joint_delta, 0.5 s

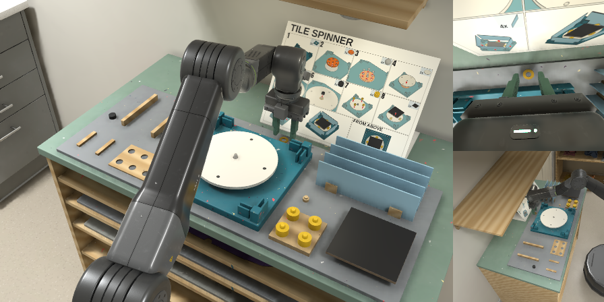R joints -11 69 37 0 73 10, 778 71 37, 0 0 -100, 1 -100 0, 40. Torso joints 494. Base. Camera -212 -373 888, 64 41 -65, 53 -85 -1

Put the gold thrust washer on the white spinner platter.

R500509505500486500500
